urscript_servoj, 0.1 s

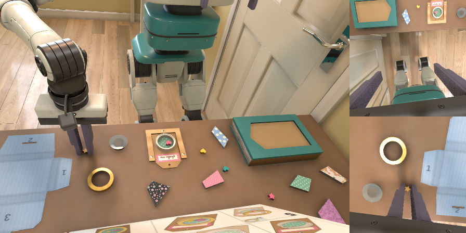R joints 75 58 -75 86 -98 92 35, 500 -372 16, -1 0 -100, -13 -99 0, 15. L joints 134 17 -90 97 -47 97 -97, 319 20 310, 0 0 -100, 0 -100 0, 128. Torso joints 286. Camera 869 -306 509, -64 28 -71, 26 96 13
servoj([1.3132, 1.0104, -1.3124, 1.5079, -1.7033, 1.6048, 0.6110]) # right
rq_move(226) # right
servoj([2.3314, 0.2944, -1.5648, 1.6940, -0.8168, 1.6945, -1.6902]) # left
rq_move(0) # left
set_torso([0.286])

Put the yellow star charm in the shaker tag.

servoj([1.3192, 1.0108, -1.3098, 1.5093, -1.7007, 1.6131, 0.6120]) # right
rq_move(231) # right
